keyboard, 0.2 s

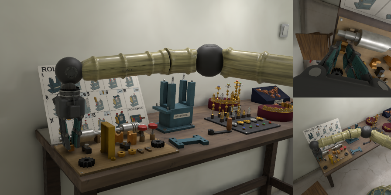R -233 362 926, 0 100 -1, 85 0 53, 18. Base. Camera 400, 1 22 98, 100 -4 0

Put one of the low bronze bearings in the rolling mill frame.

> d2 r27 w1 x18
